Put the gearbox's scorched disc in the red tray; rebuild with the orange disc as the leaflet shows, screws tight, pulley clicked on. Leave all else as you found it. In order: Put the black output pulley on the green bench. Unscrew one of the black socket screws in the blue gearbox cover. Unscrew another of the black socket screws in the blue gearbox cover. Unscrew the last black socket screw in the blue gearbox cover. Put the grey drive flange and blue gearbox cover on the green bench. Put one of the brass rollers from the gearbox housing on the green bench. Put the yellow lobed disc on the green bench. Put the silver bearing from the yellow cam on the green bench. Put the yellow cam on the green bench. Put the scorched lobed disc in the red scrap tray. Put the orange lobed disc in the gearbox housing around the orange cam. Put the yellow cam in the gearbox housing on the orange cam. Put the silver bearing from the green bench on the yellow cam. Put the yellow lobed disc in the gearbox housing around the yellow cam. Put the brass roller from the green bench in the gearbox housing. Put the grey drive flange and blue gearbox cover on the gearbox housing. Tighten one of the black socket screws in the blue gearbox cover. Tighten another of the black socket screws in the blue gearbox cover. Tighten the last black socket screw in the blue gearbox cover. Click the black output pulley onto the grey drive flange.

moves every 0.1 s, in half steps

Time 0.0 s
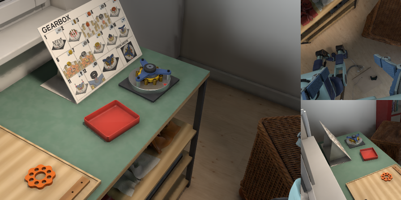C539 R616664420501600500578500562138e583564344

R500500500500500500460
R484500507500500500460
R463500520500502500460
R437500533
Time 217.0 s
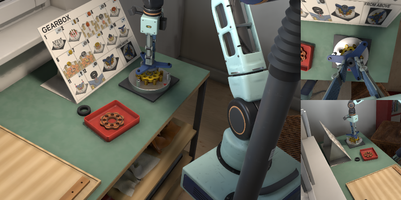C539 R510694551500600500524500597027e550587481

R500500500
hold
R500504500
R498508500
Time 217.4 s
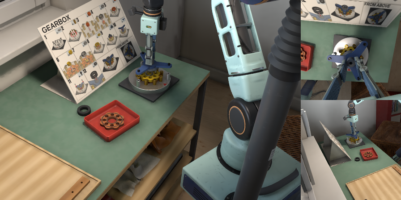C539 R510695551500600500524500597027e550587481

R498510500
R500510500
R500510500
R500510500500498500500
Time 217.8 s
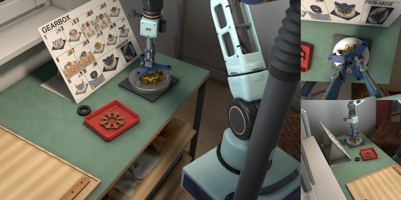C539 R510697551500600500524500597027e549588482

R500506500
R500504500
hold
R500504500
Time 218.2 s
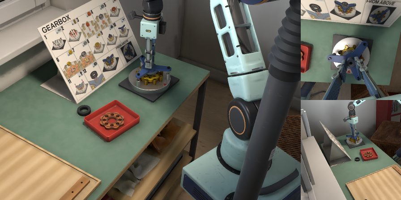C539 R510699551500600500523500597027e549589483

R500506500
R500510500
R502508500
R502504500
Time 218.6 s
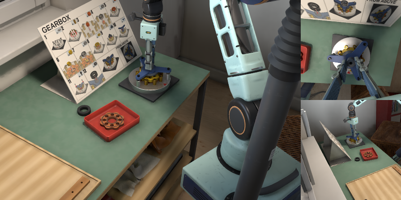C539 R510700551500600500523500597027e549589483

R500504500
hold
R500504500
R500502500
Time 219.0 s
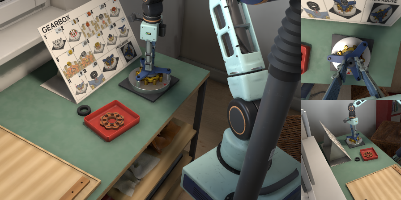C539 R510701551500600500523500597027e549590484

R500504500
R500504500
R500506500
R500506500
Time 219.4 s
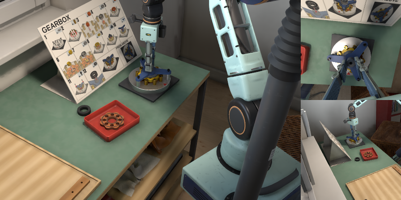C539 R510702552500600500523500597027e549590484

hold
hold
R500502500500500500514
R500502500500500500512
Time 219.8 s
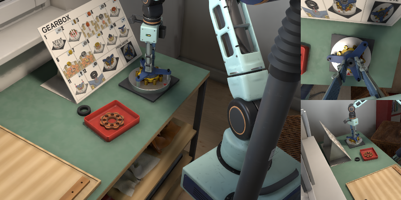C539 R510703552500600500523500597028e549590484

hold
hold
hold
hold
R500484500
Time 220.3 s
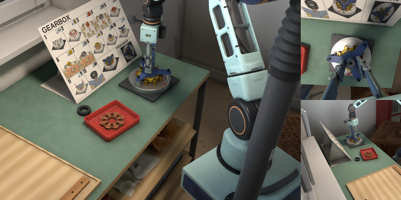C539 R510703551500600500523500597039e548590484

R500470500500496500480
R498468504500478500500
R495474512498454500500
R487480527498430500500
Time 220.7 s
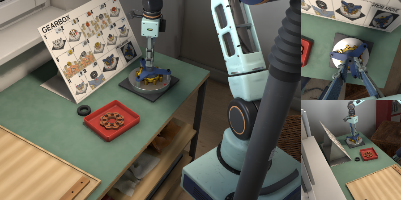C539 R510697552500600500512500599023e550589484

R482486537500416500500
R480494545500410500500
R480500545500408500500
R482512545502408502500
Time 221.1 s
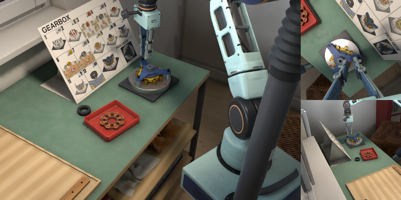C539 R506695562501600499443501582019e551597492

R482520539502412502500
R489524527500428500500
R493522512500448500500
R498512504502472502500
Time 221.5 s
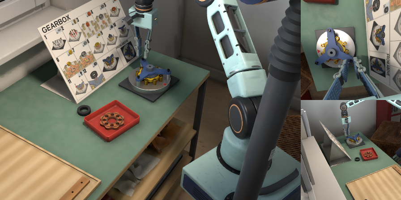C539 R503700568501600499408501540019e551606498

hold
hold
R500500500
R500500500500500500496
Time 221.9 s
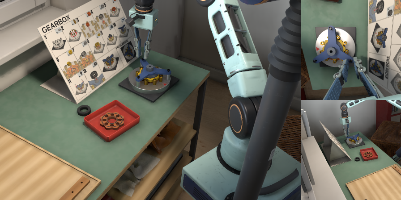C539 R503700568500600500407500537019e551605498

R502504500
R502510500
R502512500
R500512500
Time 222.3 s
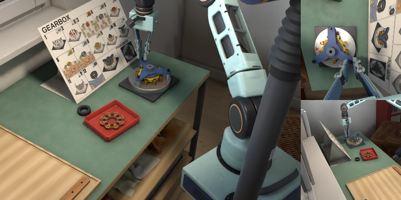C539 R503702568500600500407500536015e551606498

R500512500
R500510500
R500508500
R500506500
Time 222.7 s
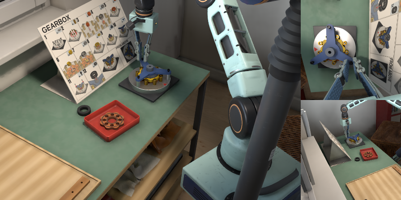C539 R503704568500600500407500537015e551607499

R500504500
R500504500
R500506500
R500500500
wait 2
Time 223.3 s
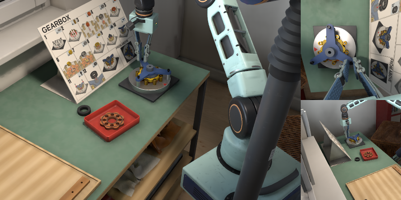C539 R503704568500600500407500537015e551607499

hold
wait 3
R500498500500500500485
hold
hold
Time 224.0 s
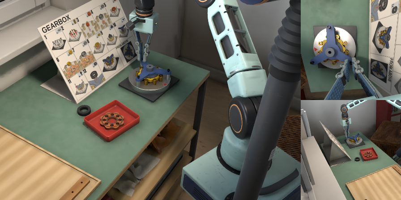C539 R503704568500600500407500537009e551607499

hold
R500500500500508500500
R500500500500546500500
R500500500500586500500
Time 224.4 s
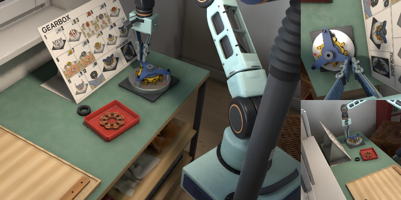C539 R503704568500600500418500557008e550606498

R500500500500606498500
R500500500500608498500
R500500500500608500500
R500500500500610500500
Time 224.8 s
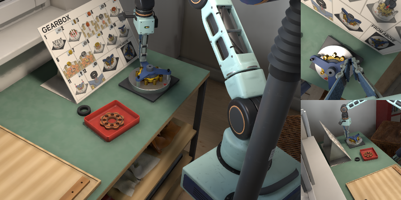C539 R503704568500600500487500599008e546605496

R500500500498606500500
R500500500498606500500
R500500500500608498500
R500500500500608498500
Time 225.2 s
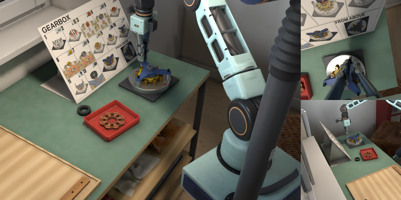C539 R503704568500600500563500577008e541604494

R500500500500608500500
R500500498500608500500
R500500498498606500500
R500500498498608500500
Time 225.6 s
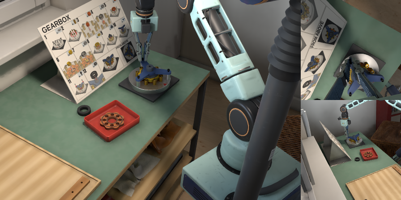C539 R504704568500600500600500506008e537604491

R498500498500608500500
R498500498500608500500
R498500500498608500500
R498500500498608500500
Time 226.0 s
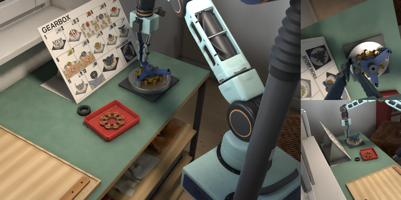C539 R504704568500600500572500431008e532605489

R498500500500608500500
R498500500500606500500
R498500500500606500500
R498500500500608500500
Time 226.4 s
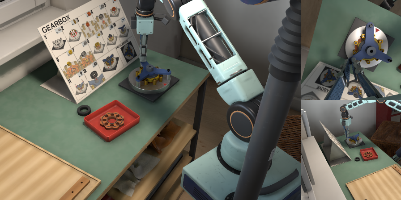C539 R504704568500600500499500400008e527606487

R498500500500610500500
R496498500498600500500
R496498502498562500500
R498498502500522500500
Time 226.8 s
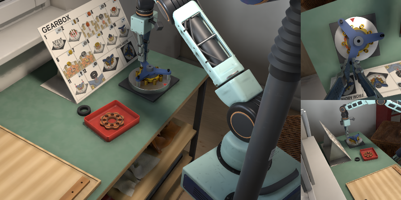C539 R504704568500600499444499417008e524609486

hold
hold
R498498502500498500515
R498498502502498500506
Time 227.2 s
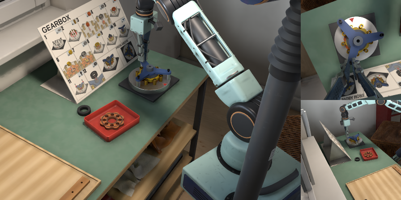C539 R503704568500600500444500417011e523609485

hold
hold
R502502500500494500500
R500502500500456500500
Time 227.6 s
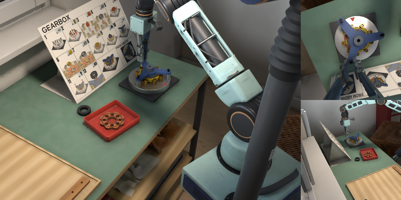C539 R503704568500600500449500414015e523608485

R500500500500412500500
R500500500500390500500
R500500500500384500500
R500500500500384500500
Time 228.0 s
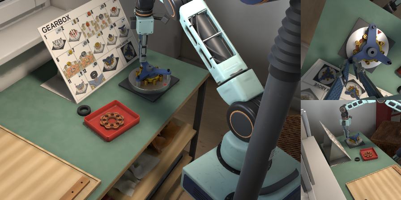C539 R503704568500600500529500404014e528607487

R500500500500386500500
R500500500500386500500
R500500500500386500500
R502498500500384502500
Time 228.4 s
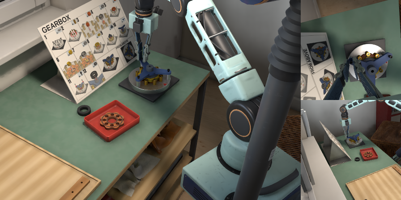C539 R503704568500600500592500460014e532605490

R500498500500386502500
R500500500502384500500
R500500498502386500500
R500500498500386500500
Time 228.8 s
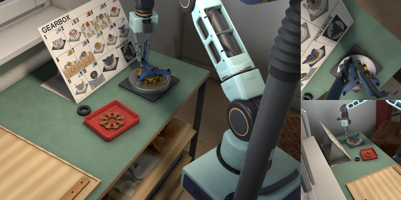C539 R503704568500600500590500544014e538604492

R500500500500386500500
R500502500500384500500
R500500500500386500500
R500500500500386500500
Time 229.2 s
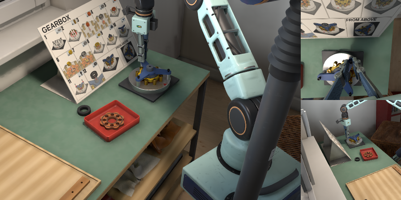C539 R503704568500600500534500594014e543604494

R500500500500386500500
R500500500500386500500
R500500500500384500500
R500500500500384500500
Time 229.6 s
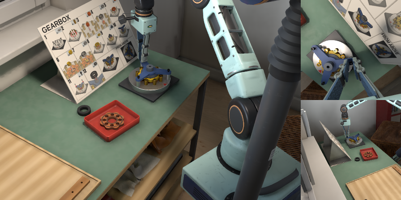C539 R503704568500600500441500580014e547606497

R500500500500384500500
R500500500500386500500
R500500500500390502500
R500500500500430502500
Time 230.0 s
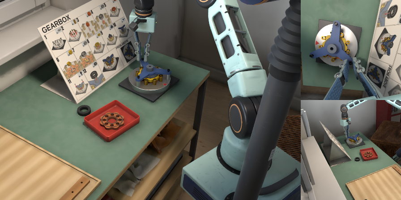C539 R503704568500600500401500512014e552607499

R502500500500474500485
hold
R500500500
hold
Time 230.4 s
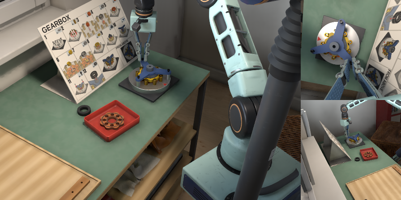C539 R504704568500600500400500507009e553607500

R498500500500506500500
R498500500500544500500
R498500500500588500500
R500500500500610500500
